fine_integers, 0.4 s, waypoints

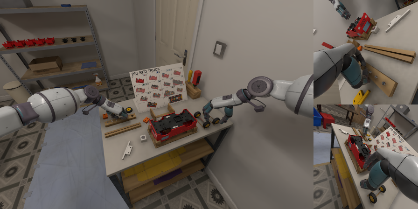R 661 -299 160, 0 0 -100, 42 91 0, 48, tips 21 24 153, 34 92 154, 9 92 155. L 781 263 26, 24 -9 -97, 11 99 -7, 5, tips 24 -40 133, 27 -76 135, 9 -54 93. Base. Camera 195 2 662, 76 2 -66, 2 -100 0
66134,-29904,16006,-6828,-30631,-4,4780,2108,2390,15281,3357,9196,15416,873,9223,15459,78070,26292,2638,1464,28871,-1170,490,2432,-3985,13343,2681,-7589,13533,862,-5441,9291,0,0,0

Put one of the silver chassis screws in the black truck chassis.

66136,-29904,16005,-6892,-30607,21,4742,2137,2450,15279,3359,9107,15415,850,9280,15366,78061,26359,1852,1475,28787,-1026,543,2429,-4011,13338,2651,-7511,13544,877,-5451,9256,-28,-54,-2
